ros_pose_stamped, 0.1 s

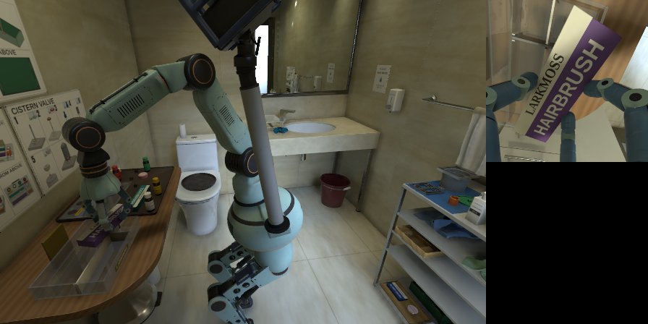R 377 269 111, 0 -1 -100, -95 31 0, 52, tips 0 -44 147, 23 16 145, -25 16 145. Base. Camera 72 838 516, -11 -90 -41, -99 13 -2
pose: {position: {x: 0.3771, y: 0.2691, z: 0.1106}, orientation: {x: 0.589, y: -0.808, z: 0.003, w: 0.001}}
gripper: {position: 0.0519}
thumb: {thumb_x: 0.0000, thumb_y: -0.0440, thumb_z: 0.1466}
index: {index_x: 0.0232, index_y: 0.0155, index_z: 0.1454}
middle: {middle_x: -0.0251, middle_y: 0.0163, middle_z: 0.1449}
base: {forward: 0.0000, left: 0.0000, turn_left: 0.000}

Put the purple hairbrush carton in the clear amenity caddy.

pose: {position: {x: 0.3775, y: 0.3086, z: 0.0996}, orientation: {x: 0.661, y: -0.751, z: -0.002, w: 0.000}}
gripper: {position: 0.0369}
thumb: {thumb_x: 0.0000, thumb_y: -0.0288, thumb_z: 0.1435}
index: {index_x: 0.0240, index_y: 0.0048, index_z: 0.1439}
middle: {middle_x: -0.0268, middle_y: 0.0076, middle_z: 0.1438}
